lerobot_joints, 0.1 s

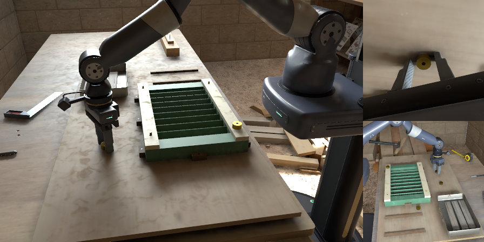R joints -7 71 50 0 60 -20, 663 76 42, 0 0 -100, 45 -89 0, 42. Torso joints 519. Base. Camera 564 835 520, -13 -87 -48, -99 15 0
{"j1.pos": -7.2, "j2.pos": 70.7, "j3.pos": 49.8, "j4.pos": -0.1, "j5.pos": 59.6, "j6.pos": -19.6, "grip.pos": 38, "t1.pos": 519.0, "forward.pos": 0.0, "left.pos": 0.0, "turn_left.pos": 0.0}

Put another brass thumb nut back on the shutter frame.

{"j1.pos": -7.1, "j2.pos": 70.7, "j3.pos": 49.9, "j4.pos": -0.1, "j5.pos": 59.7, "j6.pos": -19.6, "grip.pos": 2, "t1.pos": 518.9, "forward.pos": 0.0, "left.pos": 0.0, "turn_left.pos": 0.0}
